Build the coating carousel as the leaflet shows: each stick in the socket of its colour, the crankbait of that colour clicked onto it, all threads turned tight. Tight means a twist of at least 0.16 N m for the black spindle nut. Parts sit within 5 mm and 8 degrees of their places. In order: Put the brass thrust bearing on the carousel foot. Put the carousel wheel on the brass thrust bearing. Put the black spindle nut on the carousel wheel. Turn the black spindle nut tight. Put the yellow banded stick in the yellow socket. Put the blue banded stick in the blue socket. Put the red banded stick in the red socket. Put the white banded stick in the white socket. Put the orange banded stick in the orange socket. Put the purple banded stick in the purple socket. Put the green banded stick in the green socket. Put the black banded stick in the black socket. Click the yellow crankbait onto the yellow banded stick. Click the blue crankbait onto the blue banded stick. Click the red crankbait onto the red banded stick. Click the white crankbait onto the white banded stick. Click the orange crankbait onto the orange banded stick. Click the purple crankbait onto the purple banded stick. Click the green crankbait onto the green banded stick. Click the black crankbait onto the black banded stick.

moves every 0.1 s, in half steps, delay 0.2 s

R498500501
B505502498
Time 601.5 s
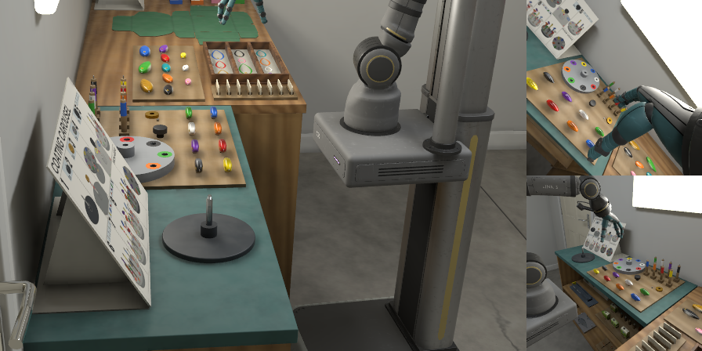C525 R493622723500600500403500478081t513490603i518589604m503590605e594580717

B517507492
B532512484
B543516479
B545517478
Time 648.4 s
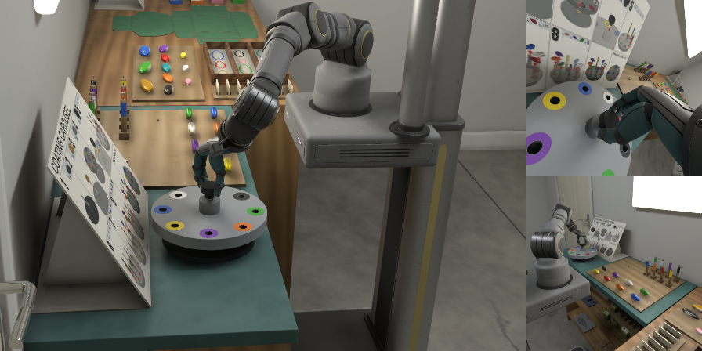C525 R481668591498600499434499575033t513516605i516562606m503560606e522605648

R501498504502364500500i501505500m501507499
R503498505502358500500i501503500m501504499e488404589
R505500503502356500500
R505500503502356498500t500501500m500499500
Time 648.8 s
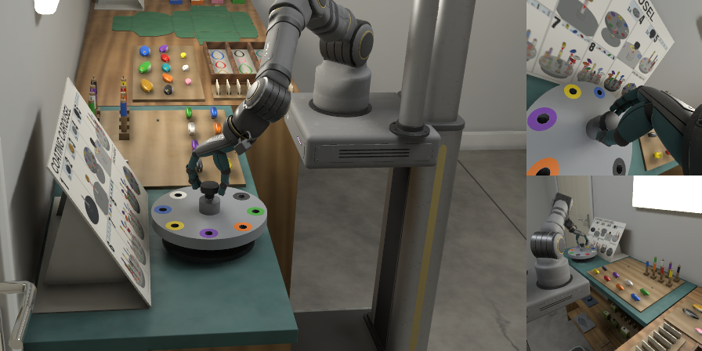C525 R481668591499600499406499533042t513512605i517566605m503566605e522591656

R505500503500356498500
R504500503500358498500
R503502505500360498500e425508587
R502502502500362500500
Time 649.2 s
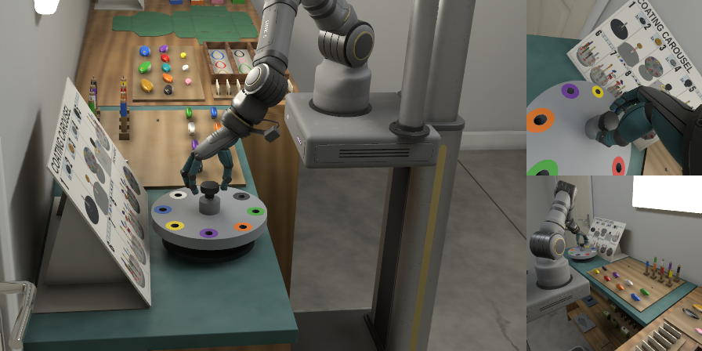C525 R482668591500600501408500460043t513512605i517567606m504567605e519580669

R498498502498366500500e358602608
R492492498494366499500
R490486500492362498500
R487484502493360496500
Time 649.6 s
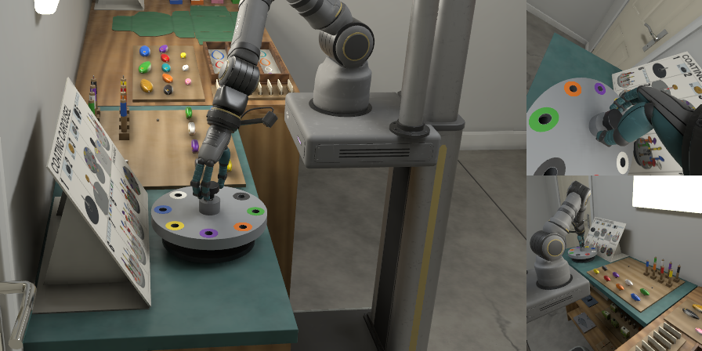C525 R483670592499600504467503406042t513512605i517567606m504567605e500589686

R489488502495356495500
R493494503497356495500
R499500504499354496500
R503504507499376496500
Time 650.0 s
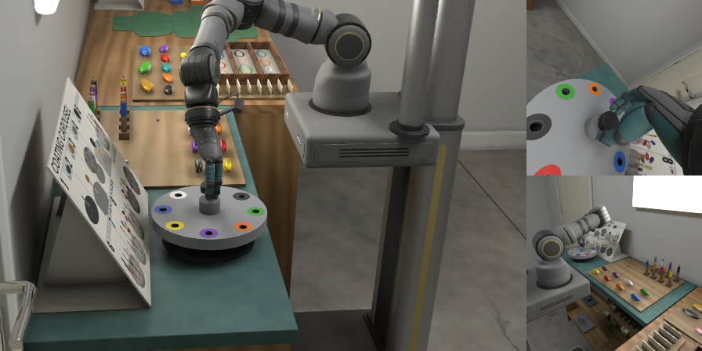C525 R482668591498600502529502404042t513512605i517567606m504567605e490609690

R504504509499406496500
R504502509499442496500
R503500507500468498500
hold
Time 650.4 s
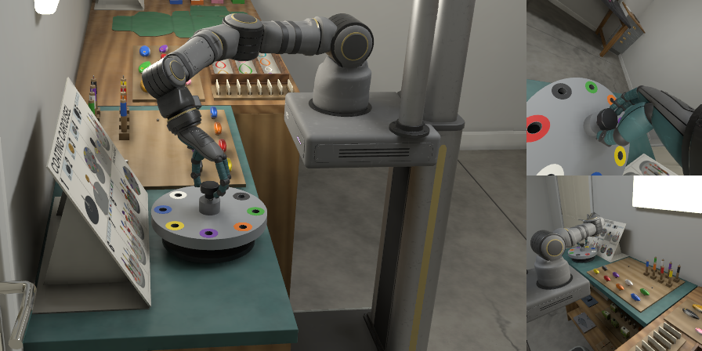C525 R481668591499600499585501448042t513512605i517567606m504567605e494621672

Rt500501500i500499500m500499500
Rt500505500i500495500m500495500
hold
Rt500505500i500494500m500495500
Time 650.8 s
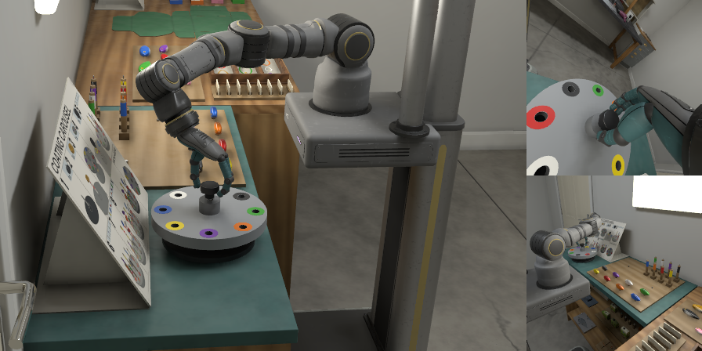C525 R482668592499600499590500456041t513513605i517567606m504567605e496621669

Rt500504500i500494500m500495500
Rt499500500i500494500m500495500
Ri500499500m500495500
Rt500505499i500496499m500499500
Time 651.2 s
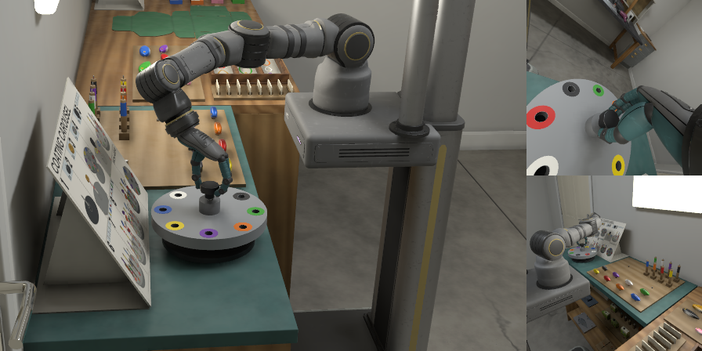C525 R482668592499600500590500456031t513517605i518561606m504560605e496621669

Rt501513497i500492498m500499499
Rt501516496i500490497m500498498
R500498502500502500500t501513498i500491498
R498498502500530500500t501512498i499490498m500496499e478500540
R498498502500572500500
R498498502498610500500t501513497
R497498504498634500500t501515496i499488497m500495499
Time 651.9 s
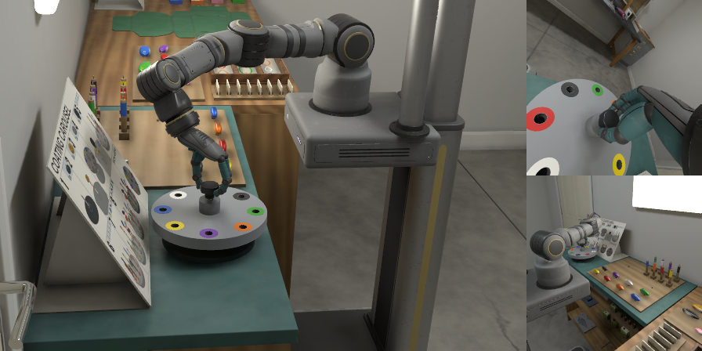C525 R482668592499600500587501450029t513518605i518560606m503560605e495621670

R499498504496644499500t500516496i499487497e488406612
R501500504496648497500
R502500502496646497500
R501502504496642497500t499517496
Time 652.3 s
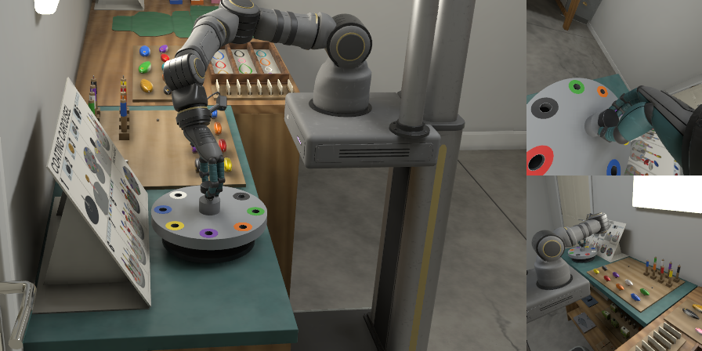C525 R482668592498600502527502404029t514518604i518560606m503559605e490609691

R501502504496636499500e632334423
R499500506494634499500
R497496505494636501500t504517496i500488497
R495496503496642501500
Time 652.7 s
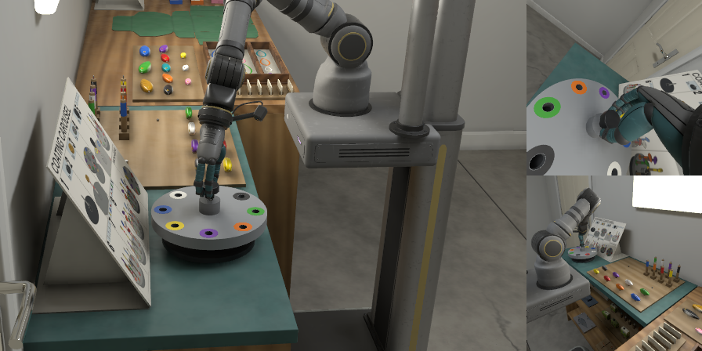C525 R482669591500600502464502407029t510518604i517560606m503560605e500589686

R495496503495648503500t505515496i500486496m501493498
R496496501497652504500
R498498502499652504500e524556411
R500498502500652502500
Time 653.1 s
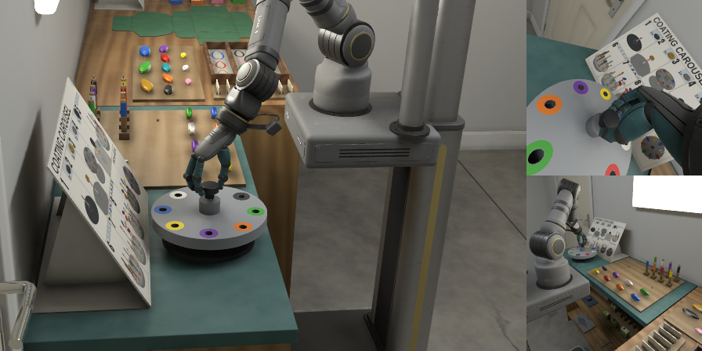C525 R482668592501600500407501464029t513518604i519559605m504559605e519580669

R501498504502652500500t503518496i499489498m500496499
R501498504502650500500
R504498503502640500500
R504498503502604500500
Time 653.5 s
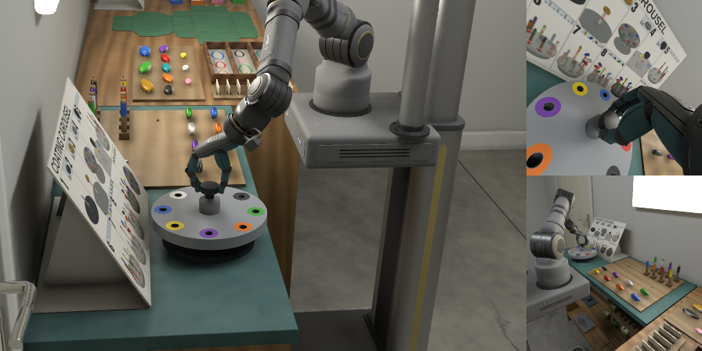C525 R481668592500600499409501541029t511517604i518558606m504558605e521592656

Rt506519496i499490497
hold
hold
hold
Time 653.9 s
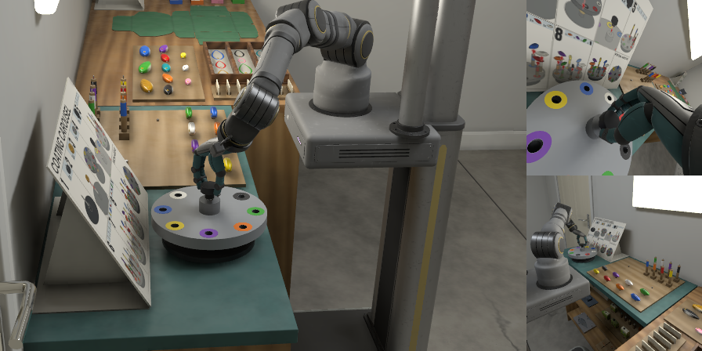C525 R481668592499600499435500576029t512518604i518559606m504559605e522605648

R502498502
Rt504513497i499491498m500496499
Rt501504499i500497499m500499499
R502498502500498498500t500499500i500501500m500501500
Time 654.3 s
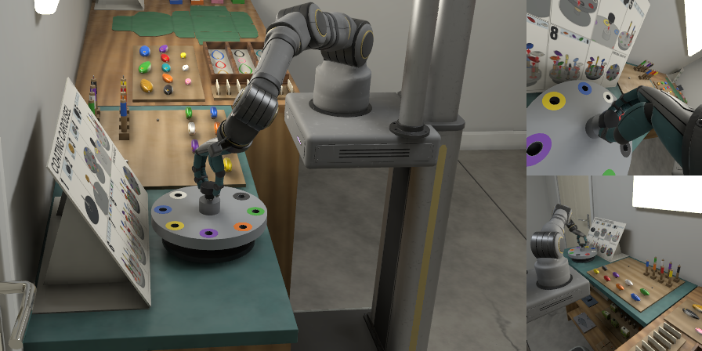C525 R481668592499600499436500577029t513518605i518559606m504559605e522605648

R502498502500496498500t499499500i500501500m500501500
R502498502500486498500t500498500i500502500m500502500
R500498502500452500500t500498500i500502500m500503500
R500500502500414500500t500495500i500506500m500506500e489412553
